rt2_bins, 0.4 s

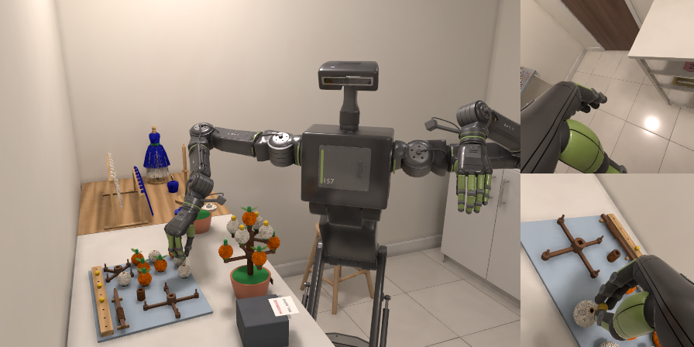R 372 -442 86, 4 1 -100, 95 -31 4, 4, tips 15 36 124, 24 55 125, 6 56 125, -10 42 56, -22 42 51. L 316 324 330, 0 0 -100, -100 0 0, 96, tips 15 12 123, 21 -106 124, 4 -106 125, -13 -107 122, -28 -104 102. Base. Camera 1459 177 721, -91 -31 -29, -32 95 -1

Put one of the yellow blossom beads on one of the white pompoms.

0 129 129 117 125 125 128 255 128 128 128 128 128 128 128 128 128 128 128 128 128 128 128 128 128 128 128 128 128 0 128 128 128 128 128 128 128 128 128 128 128 128 128 128 128 128 128 128
